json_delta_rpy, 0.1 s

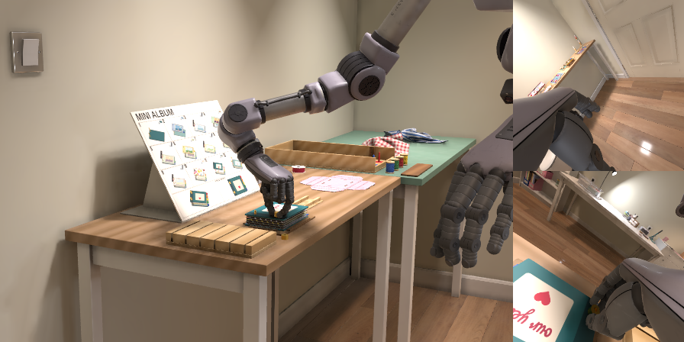R 340 -422 50, -3 5 -100, -50 86 6, 11, tips 15 31 125, 21 59 126, 5 56 126, -11 40 66, -27 37 60. L 593 425 239, 0 0 -100, -100 0 0, 96, tips 15 12 123, 26 -105 124, 5 -106 125, -16 -106 122, -40 -102 103. Base. Camera 1124 891 439, -47 -86 -19, -88 48 1

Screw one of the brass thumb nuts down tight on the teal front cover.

{"right": {"rotation": {"roll": -0.1, "pitch": 0.0, "yaw": -11.6}, "grip": 0.00, "thumb": {"thumb_x": 0.3, "thumb_y": 4.1, "thumb_z": -1.5}, "index": {"index_x": -0.5, "index_y": -4.0, "index_z": -0.8}, "middle": {"middle_x": 0.0, "middle_y": -1.9, "middle_z": -1.2}, "ring": {"ring_x": 0.1, "ring_y": -0.4, "ring_z": -1.8}, "little": {"little_x": 0.2, "little_y": 0.6, "little_z": -1.5}}}
